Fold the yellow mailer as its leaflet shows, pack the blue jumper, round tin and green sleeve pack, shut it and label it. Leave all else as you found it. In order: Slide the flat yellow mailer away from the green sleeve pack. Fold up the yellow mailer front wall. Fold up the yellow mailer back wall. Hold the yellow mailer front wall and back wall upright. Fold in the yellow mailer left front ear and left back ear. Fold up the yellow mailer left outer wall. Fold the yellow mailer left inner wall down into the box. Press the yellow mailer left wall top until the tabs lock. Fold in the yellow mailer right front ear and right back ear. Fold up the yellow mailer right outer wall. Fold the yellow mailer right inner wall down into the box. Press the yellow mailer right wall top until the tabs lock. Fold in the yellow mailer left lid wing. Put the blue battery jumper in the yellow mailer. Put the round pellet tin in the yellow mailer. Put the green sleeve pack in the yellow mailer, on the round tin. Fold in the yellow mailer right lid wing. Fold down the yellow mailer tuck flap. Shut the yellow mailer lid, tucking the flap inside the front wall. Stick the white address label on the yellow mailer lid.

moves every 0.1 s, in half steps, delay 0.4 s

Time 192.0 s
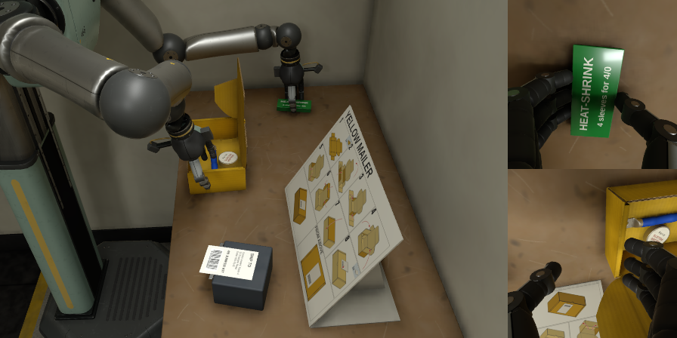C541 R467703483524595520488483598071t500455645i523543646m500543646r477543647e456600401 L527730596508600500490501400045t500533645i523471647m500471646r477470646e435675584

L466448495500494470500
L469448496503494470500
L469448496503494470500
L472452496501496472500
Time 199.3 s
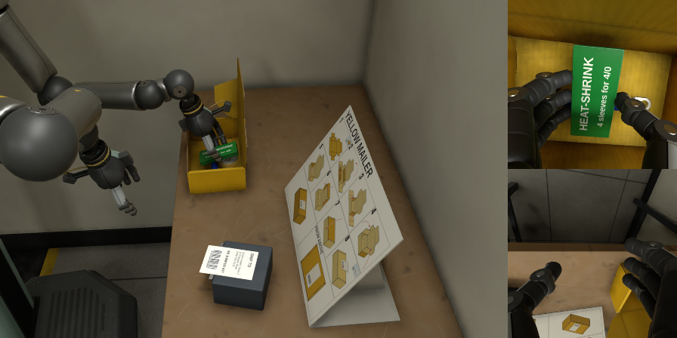C541 R424702461520595524472482594071t500455645i523543646m500543646r477543647e427600380 L468726528532595504514499401045t500533645i523471647m500471646r477470646e363683540

hold
Lt500482496i500509498m500511498r500508499
Lt500471490i500516496m500517496r500514497e504498505
Lt500464486i500519494m500520494r500518495e501498512
L497500502i500519494m500520494
Lt500465486i500520494m500522494r500519495e507498510
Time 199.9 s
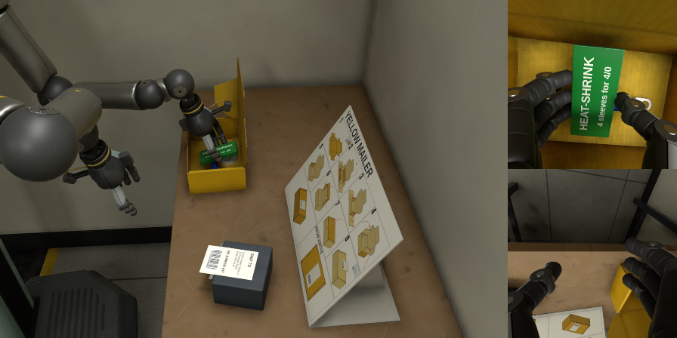C541 R424703461520595524472482594071t500455645i523543646m500543646r477543647e427600380 L468726528532595504514499401045t500533645i523471647m500471646r477470647e363683540

hold
Li500520494e511496512
Le514494512
L497500502e516492511
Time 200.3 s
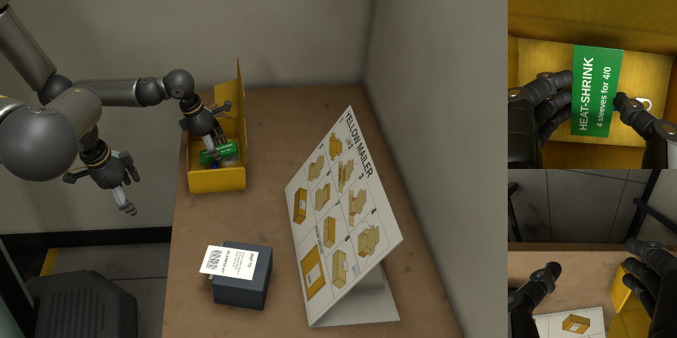C541 R424702461520595524472482594071t500455645i523543646m500543646r477543647e427600380 L468726528532595504515499401042t500531645i523472646m500472646r477471646e362683542

L496500501e517492509
Le521490511
Le524488512
Le527488512
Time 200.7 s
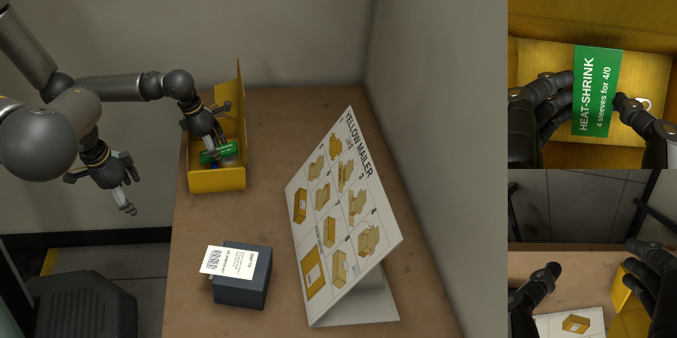C541 R424703461520595524472482594071t500455645i523543646m500543646r477543647e427600380 L469726528532595504515499401040t500531644i523473646m500473646r477472646e363683545

Rt500502500i500497500m500497500r500498500 L496502501t500477493i500513497m500513496r500512497e527488512
Rt500505500i500495500m500495500r500495500 L496502501t500494499i500503500m500503500r500503500e519490508
Rm500495500 L497502500t500501500i500499500m500499500r500499500e512492503
Rt500507500 Le510494500
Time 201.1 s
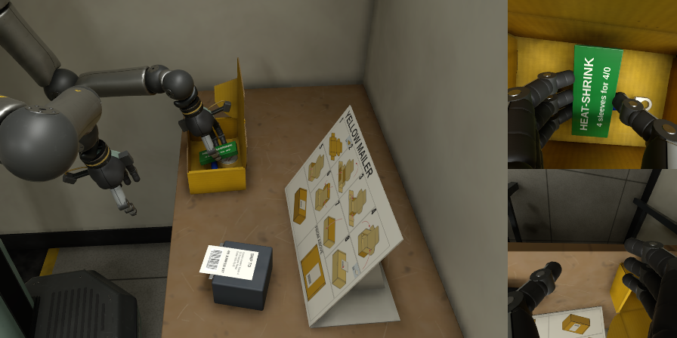C541 R424702461520595524472482594071t500455645i523543646m500543646r477543647e427600380 L469726528532595504515499401040t500531644i523473646m500473646r477473646e365682548

Rt500501500i500499500m500499500r500499500 L497500502r500499500
Lt500500499i500499500m500499500
Rt500499500i500499500m500499500 L496492501t500503500i500497500m500497500r500497500
L488472501499500498500t500507500i500491500m500491500r500491500
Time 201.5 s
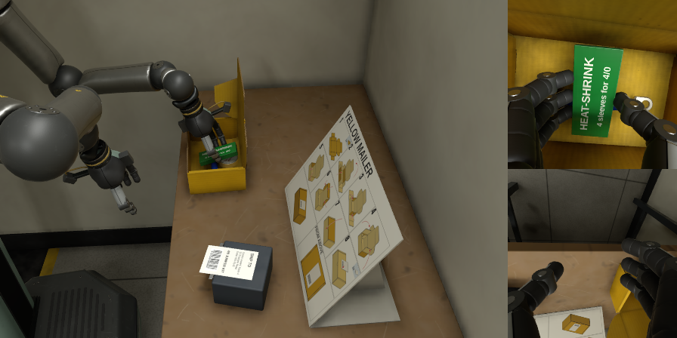C541 R424702461520595524472482594064t500458645i523539646m500540646r477539647e427600380 L469726528532595504515499401043t500533645i523472647m500472647r477471647e367681550

L480452503500500493500t500511500i500488500m500489500r500489500
L471438505503500480500t500512500i500488500m500488500r500488500
L462432509504500472500t500512500i500488500m500488500r500489500
L448432517504500469500t500512500i500489500m500488500r500489499
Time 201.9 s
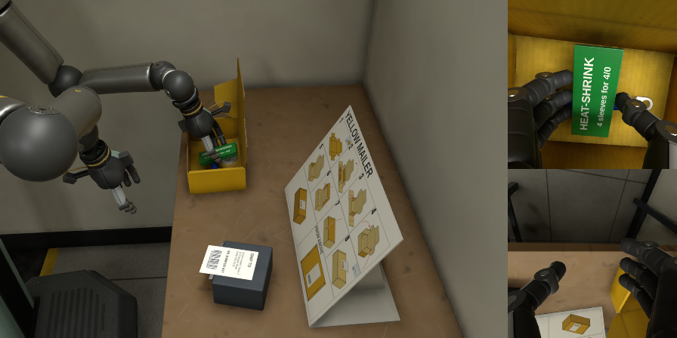C541 R424703461520595524472482594061t500460645i523538646m500539646r477538647e427600380 L468726528532595504515499401047t500534644i523470646m500470646r477470647e367681549

L439440529501500472500t500512500i500488500m500488500r500488499
L440464553499500478500t500512500i500488500m500489500r500488500e430504563
R502498506500498497500 L448484577497500482500t500513500i500488500m500489500r500488500e428498555
R522494519502492489500 L455496590495502486500t500511500i500489500m500489500r500489500e428498540
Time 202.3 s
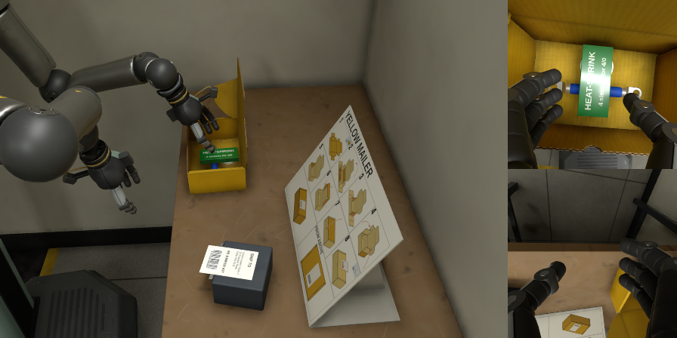C541 R424703461520595524472482594060t500460645i523538646m500538647r477538647e427600380 L463713529544590505514499401072t500546645i523457647m500457647r477457647e358684551

R537492532504486482500 L463502596494502489500t500511501i500489500m500488500r500489500e439498522
R544492537504484479500 L474504601494502492500t500512500i500489500m500489500r500490500e461498512
R545492536504484479500 L486508601495502496500t500508500i500491500m500491500r500491500e485494517
R546490538504482479500 L498510602494504499500t500506500e506488531
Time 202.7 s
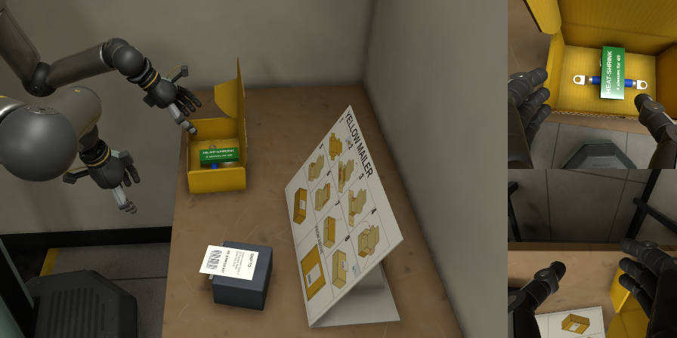C541 R424702461521595524471482594060t500460645i523538646m500538647r477538647e427600380 L452704540560580505514496401100t500560645i523442647m500442647r477442647e341685565

R544490537504482479500 L505510605494504499500t500503500e516484543
R544492537506484478500 L509510607494504499500
R544492537506484478500 L506508591494504499500
R544492534504484479500 L500504550
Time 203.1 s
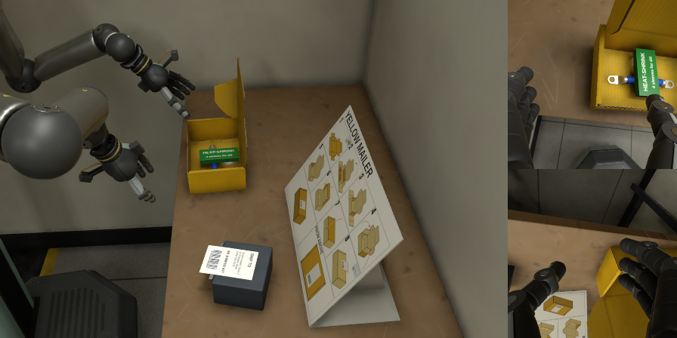C541 R434701469531590530458485590060t500460645i523538646m500538647r477538647e428601382 L446705561565576501512491401126t500573645i523427647m500428647r477428647e330685569

R544490534504484479500 L499500516
R542490536506482478500e500510500 L498500501500500500500
R544492537506482478500
R545492536504482479500
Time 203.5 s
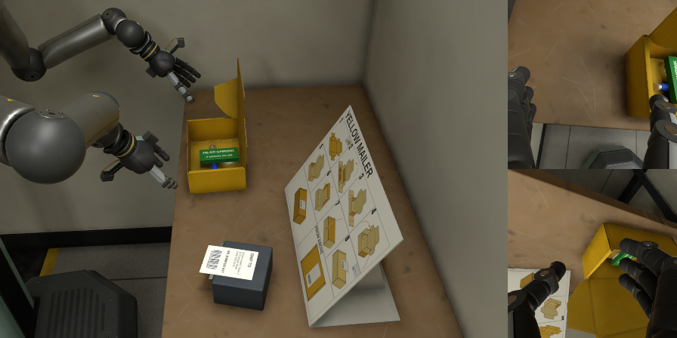C541 R444699477540583538445489583060t500460645i523538646m500538647r477538647e428603382 L448707583565576495508486401126t500576645i523426647m500426647r477426647e331681578

R538492534504486482500
R519494518504492489500
R504498505
L496498501
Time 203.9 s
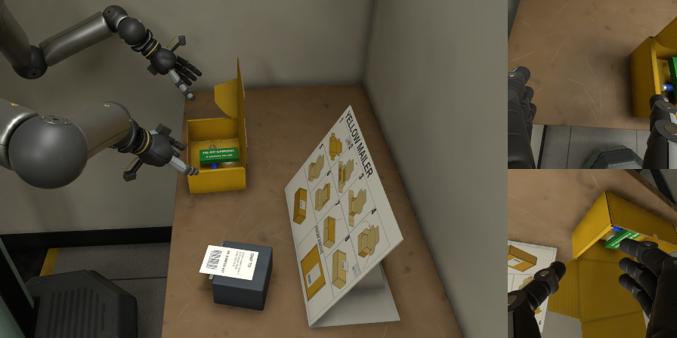C541 R455697485548575546434496575060t500460645i523538646m500538647r477538647e428606383 L448707584565575494508486401126t500576645i523426647m500426647r477426647e332680579

hold
hold
hold
R496500505 L498502501
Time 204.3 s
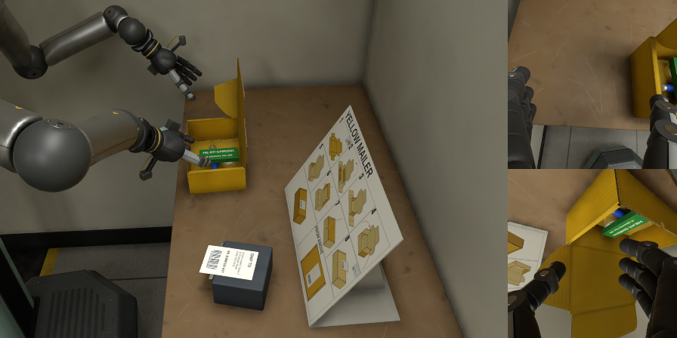C541 R461696489550569551428500570060t500460645i523538646m500538647r477538647e428608383 L448707584565576494508486401126t500576645i523426647m500426647r477426647e332680579

R495500506
hold
hold
L536508500495500506500
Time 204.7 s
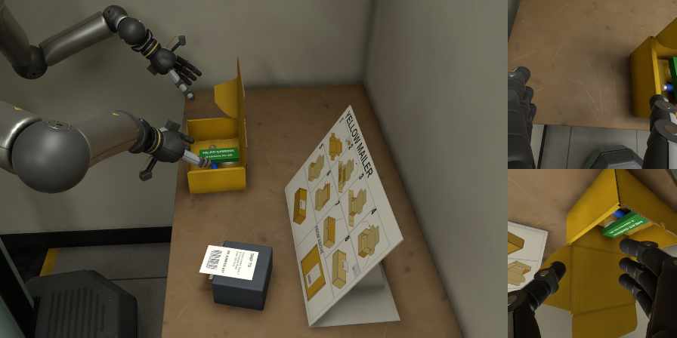C541 R461696489550569552428500570060t500460645i523538646m500538647r477538647e428608383 L448707584565576495508486401126t500576645i523426647m500426647r477426647e332680579

L573518500490502513500
L590522502488502514500
L584522498488502514500
L562518488490502510500
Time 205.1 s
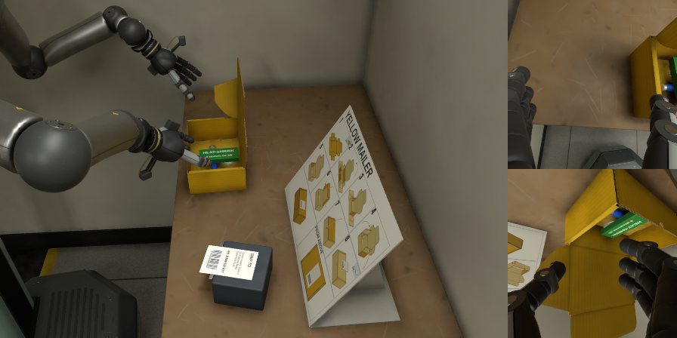C541 R460696490550569552428500570060t500460645i523538646m500538647r477538647e429608383 L449707584565576494508485401126t500576645i523426647m500426647r477426647e332681579

L540516480494500505500
L518516471497500502500
L506514468
L500516477
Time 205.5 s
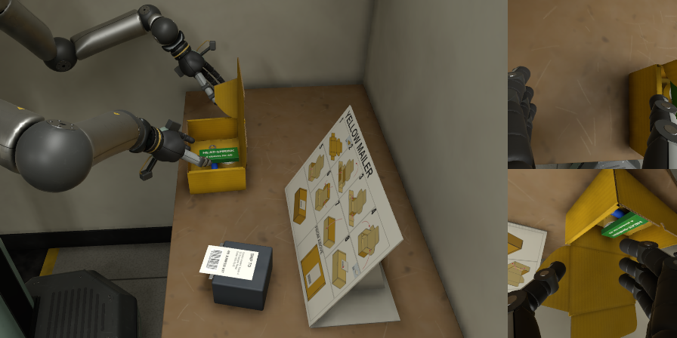C541 R461697490550569552428500570060t500460645i523538646m500538647r477538647e429608383 L468713584556582486509477403126t500576645i523426647m500426647r477426647e354676582

L498516491
L498512497
hold
hold
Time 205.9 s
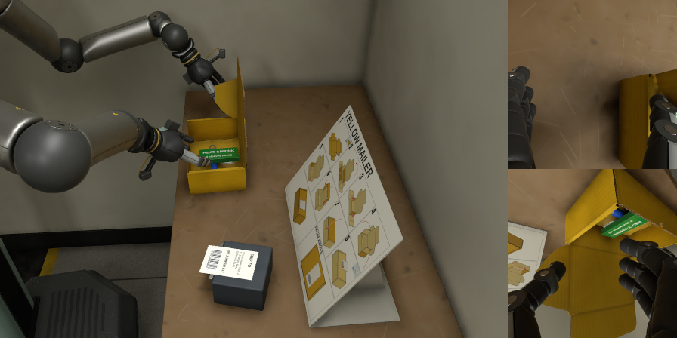C541 R460696490550569552428500570060t500460645i523538646m500538647r477538647e429608383 L472717577555582484509475403126t500576645i523426647m500426647r477426647e360675579

hold
L497498502
L497498502
L497496502
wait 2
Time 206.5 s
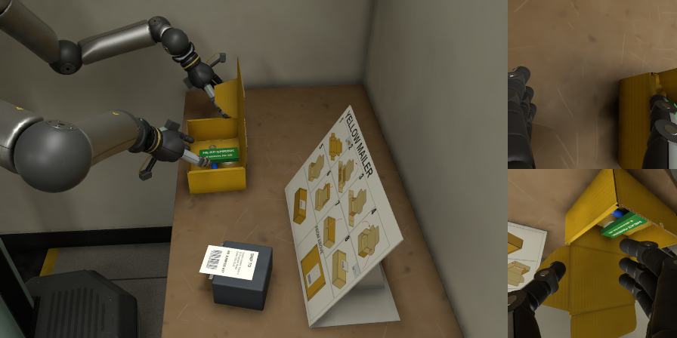C541 R460696490550569552428500570060t500460645i523538646m500538647r477538647e429608383 L472719577555582484509476403126t500576645i523426647m500426647r477426647e359676578

hold
L497502500
L497508500
L496512501
L497512502
L498514501t500499500
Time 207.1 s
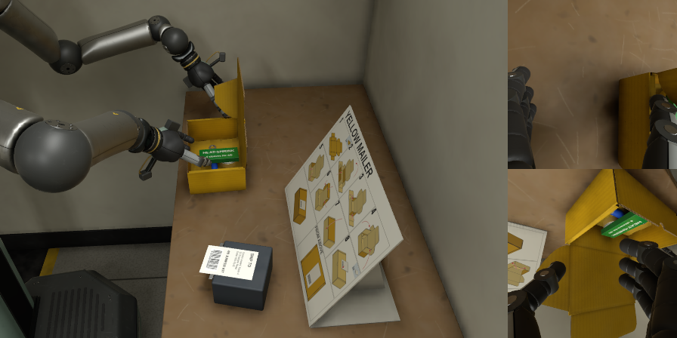C541 R460696490550569552428500570060t500460645i523538646m500538647r477538647e429608383 L472718577555582484509476403126t500576645i523426647m500426647r477426647e359676578

L497516500
L497518500t500496501
L496518498t500495502
L496518498t500493503
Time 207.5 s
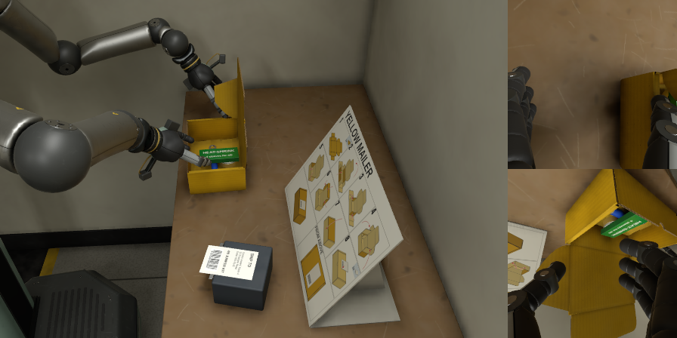C541 R460696490550569552428500570060t500460645i523538646m500538647r477538647e429608383 L472720577555582484509475404126t500578644i523426647m500426647r477426647e359676578

Lt500491504
L495514496t500490505
Lt500488505
Lt500488505
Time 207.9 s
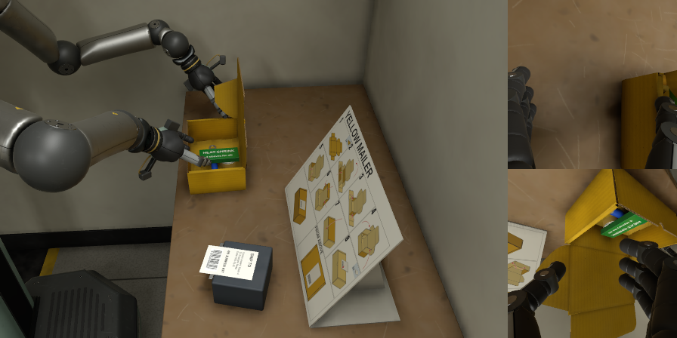C541 R460696490550569552428500570060t500460645i523538646m500538647r477538647e429608383 L472721577556581483509473404126t500581642i523426647m500426647r477426647e358676577

R514500495503502498500t500503500i500497500m500497500r500496500 L496516498t500487506
R539500482512508489500t500504500i500498500m500498500r500498500 L496520498t500487506
R557500476517508482500t500515497i500492499m500492499r500492499 L496522498t500486506
R566502477518504481500t500502500i500498500m500498500r500498500 L495522496t500484506
R572502483517500482500t500506500i500497500m500497500r500496500e481538482 L495524496t500483507
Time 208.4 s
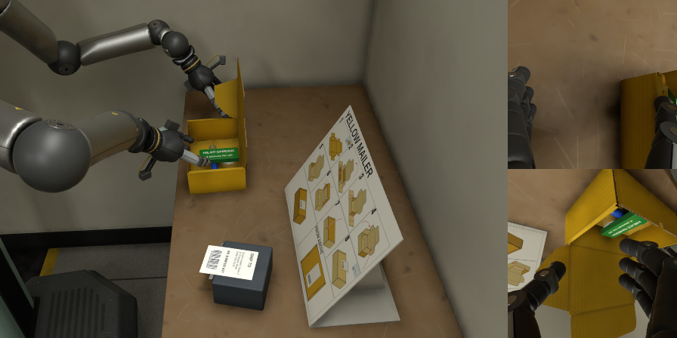C541 R460696490551569552429500570060t500460645i523538646m500538647r477538647e429608383 L472721577556581482509472404126t500580643i523426647m500426647r477426647e359676577

R577502492510498487500t500497501i500500501m500500501r500501500
R574502504505498494500 Lt500482507
R568500516503496498500r500501500 L496526498
R543500527 Lt500481507
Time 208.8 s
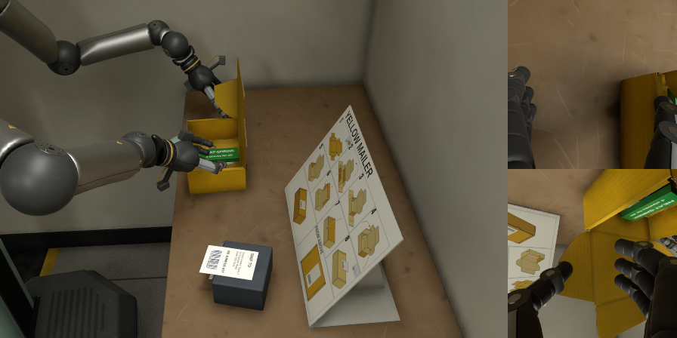C541 R474697485560556557432499573048t500468644i523533646m500533646r477533646e425614378 L472722577556580481509471405126t500580643i523426647m500426647r477426647e359676577

R512500539 Lt500480507
R482500539t500499500e515502526 Lt500479507
R463500528500502500500
R452498519 Lt500478507
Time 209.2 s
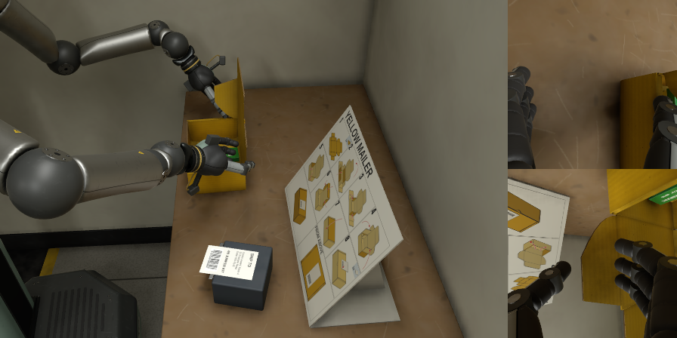C541 R489697486561551561430499571049t500466645i523533647m500533647r477533646e425617380 L472722577556580480509470405126t500579643i523426647m500426647r477426647e359676577

R448500517500502500500
R450500523 Lt500478507
R453500534
R460500543t500503500 L496528501t500478507
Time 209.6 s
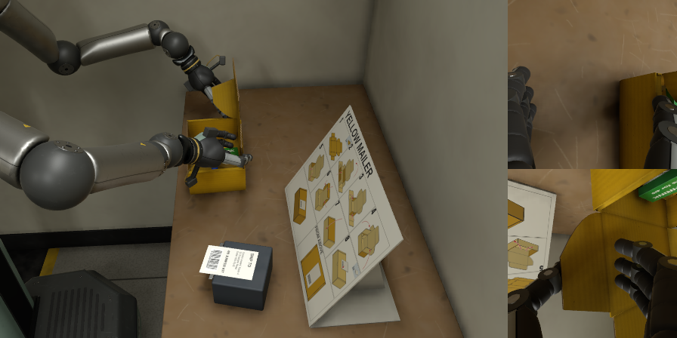C541 R485697493562551560430499572051t500465645i523533647m500533647r477533647e428618384 L472722577556580480509470405126t500578644i523426647m500426647r477426647e359676577

R469500549t500504500e515506533
R480500553t500505500
R491500557
R501502557t500505500 Lt500477507
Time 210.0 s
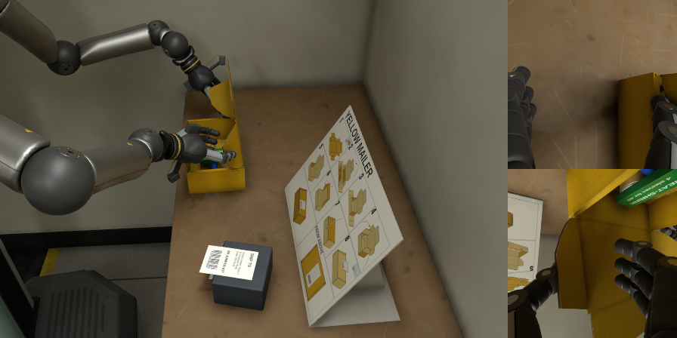C541 R475696497562551560431499573053t500462645i523533647m500533647r477533647e428621385 L472721577557580480508470405126t500577644i523426647m500426647r477426647e359676577

R511500554t500505500
R522500551t500505500
R531500544t500505499
R541500534e512494536
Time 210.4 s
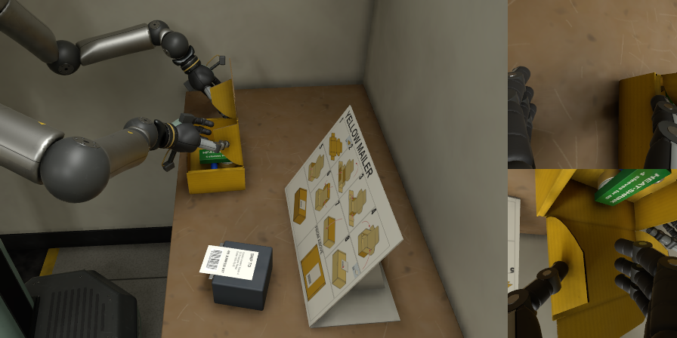C541 R471697508562551560431499573052t500463645i523533647m500533647r477533647e431623393 L472722577557580480508470405126t500577644i523426647m500426647r477426647e359676577

R549500525t500502499
R539500515
R518500507t500498500
Rt500497501
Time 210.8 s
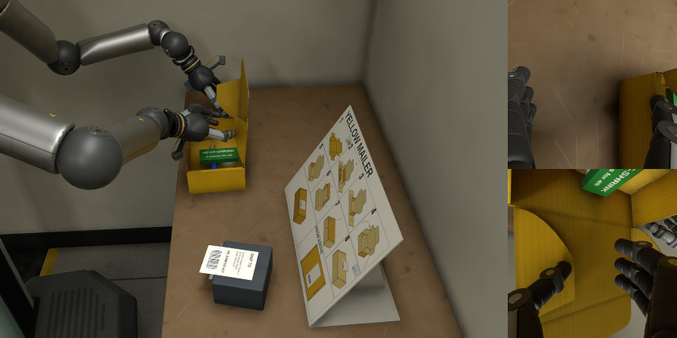C541 R476697518562551560431499572048t500468645i523533647m500533647r477533647e433625402 L472722577557580480509470405126t500576645i523426647m500426647r477426647e359676577

Rt500496501 Lt500477507
Rt500495501
R485502497497502502500t500495501
R453500485492504506500t500494501
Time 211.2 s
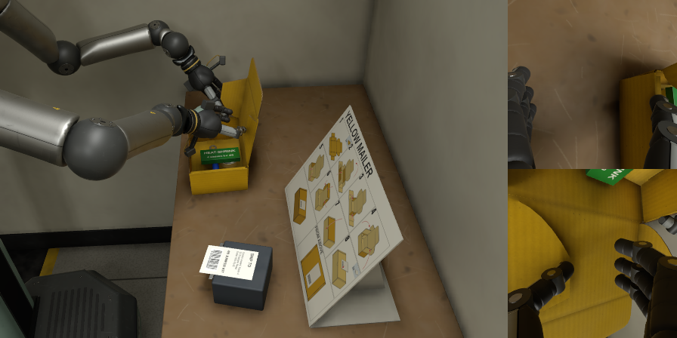C541 R483697520562551560431499572046t500470644i523533647m500533647r477533647e435624406 L472722577557580480509470405126t500576645i523426647m500426647r477426647e359676577

R433498478492506509500t500495501
R434496480496510511500
R447490487501514514500e496504488
R468482497509520521500e497506492
R488474504517526525500e495514496
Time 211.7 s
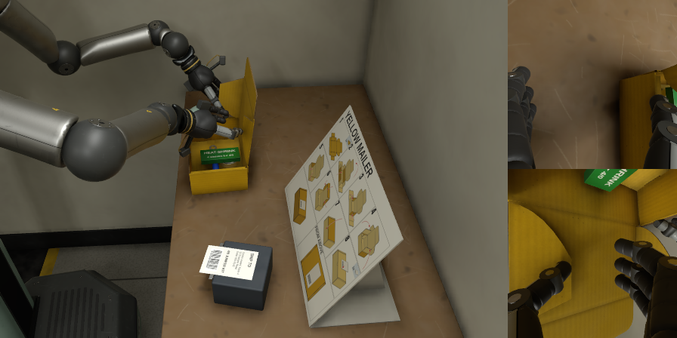C541 R478697518562554558432500573049t500466645i523533647m500533647r477533647e435624405 L472722577557580480509470405126t500576645i523426647m500426647r477426647e359676577

R503468510523530527500t500501500e496518501
R513464513526532531500t500502499e498516507
R517462515527534532500
R515462516529534531500
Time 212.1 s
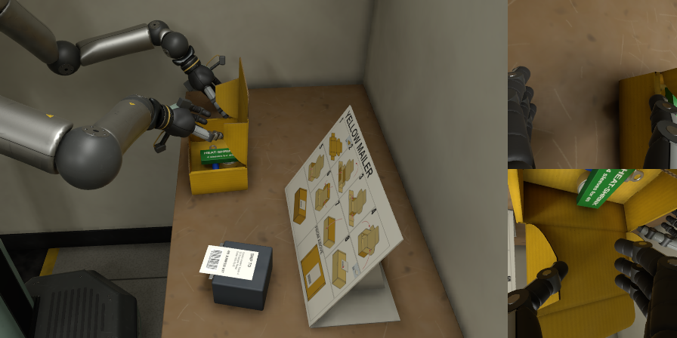C541 R467694514561560552441491580052t500463646i523533647m500533647r477533647e433624401 L472721577557580480509470405126t500575645i523426647m500426647r477426647e359676577

R514462515529534531500t500501500
R515462513528536534500
R517462515527536532500 Lt500478507
R515462516529534531500
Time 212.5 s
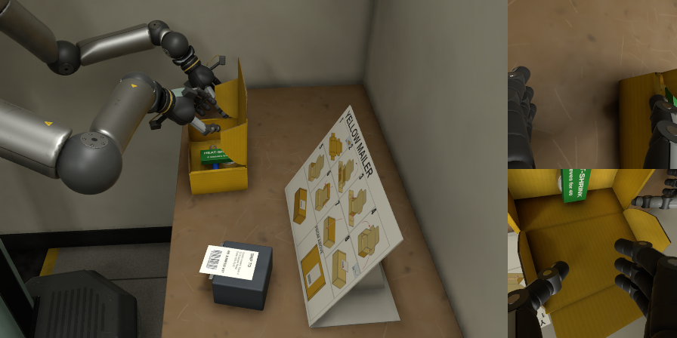C541 R469686516559564549467464587051t500464645i523533647m500533647r477533647e433628403 L472721577557580480509470405126t500575645i523426647m500426647r477426647e359676577

R515460516529534531500
R515462513529534531500e506494521
R514462515529534531500
R521464514525532529500 Lt500478506
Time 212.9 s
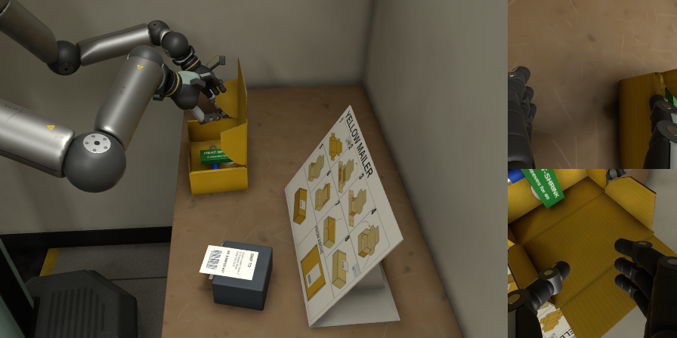C541 R472677519556568548501442581050t500465645i523533647m500533647r477533647e433631408 L472721577557580480509470405126t500576645i523426647m500426647r477426647e359676577

R531470514519528525500
R543480513513522520500
R557492512507514515500
R566502510501506512500
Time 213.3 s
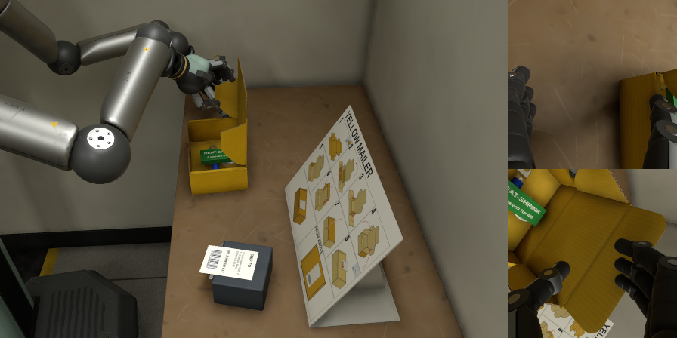C541 R475669522552570549535430562050t500465645i523533647m500533647r477533647e434631412 L472722577557580480509470405126t500576645i523426647m500426647r477426647e359676577

R567510509496502508500
R553520507
R526536505500500500500
R505542504508500491500
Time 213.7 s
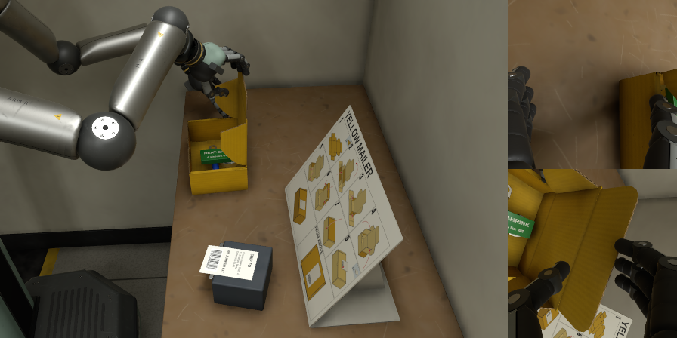C541 R485664524548573548556432547050t500465645i523533647m500533647r477533647e435628419 L472721577557580480509470405126t500576645i523426647m500426647r477426647e359676577

R492538503519500478500
R485528504525502471500e469560426
R482524506530502464500e458568429
R484518505527502467500i500498499e454568447
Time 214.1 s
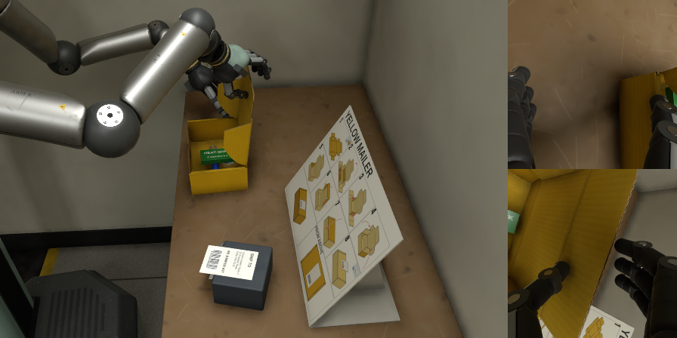C541 R496669526546576547559435547050t500465645i523533647m500533647r477533647e436627423 L472722577557580480508470405126t500576645i523426647m500426647r477426647e359676577

R491514502i500496499e469542473
R500508503505500494500i500494499
Rt500503500i500497500m500498500r500499500
R501506502t500508499i500496500m500495499r500496500
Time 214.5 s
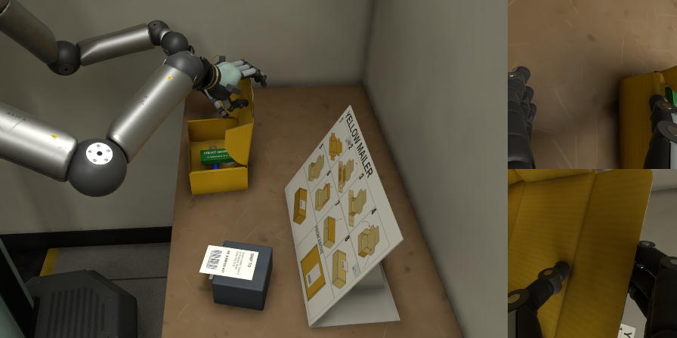C541 R494674526559556558545417533050t500465645i523536647m500533647r477533647e430640410 L472721577557580480509470405126t500575645i523426647m500426647r477426647e359677577

R498508504504500492500t500514497i500493499m500493498r500493499
R493512508517500477500e467546487 Lt500479506
R487518510529500465500t500509498r500497499e452566489
R483524508536502458500t500504500i500494500m500498500e451566502
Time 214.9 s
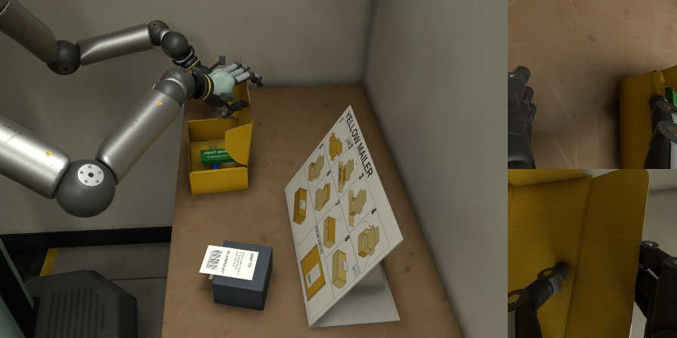C541 R492675526564547561539412527051t500464645i523538647m500533647r477533647e426645407 L472721577557580480509470405126t500575645i523426647m500426647r477426647e359676577

R479528506534504459500t500499501i500495500m500499501r500501501
R474534502526504468500t500497502i500496500m500499501r500502501
R470542500515502481500t500496501i500498500
R467544500504500495500t500492501i500496500m500502500r500503500
